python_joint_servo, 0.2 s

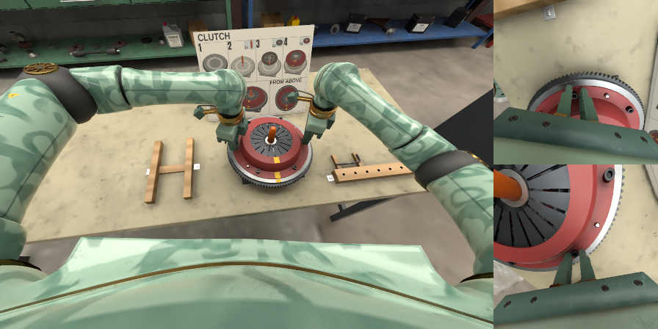R joints 58 34 -54 99 107 -131 25, 485 -194 82, 1 0 -100, 96 -29 1, 15. L joints 88 20 -97 95 111 -97 -1, 454 52 81, 0 0 -100, 96 -29 0, 15. Torso joints 349. Base. Camera 128 2 528, 49 1 -87, 2 -100 0
right.servo_j([1.011, 0.593, -0.949, 1.719, 1.872, -2.289, 0.444])
right.gripper.move(0.015)
left.servo_j([1.534, 0.348, -1.698, 1.659, 1.930, -1.685, -0.020])
left.gripper.move(0.015)
torso.move(0.349)
base.move(0.000, 0.000, 0.000)

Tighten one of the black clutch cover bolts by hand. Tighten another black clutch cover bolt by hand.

right.servo_j([0.966, 0.552, -0.872, 1.697, 1.868, -2.366, -0.080])
right.gripper.move(0.027)
left.servo_j([1.582, 0.345, -1.764, 1.677, 1.931, -1.615, 0.504])
left.gripper.move(0.027)
torso.move(0.351)
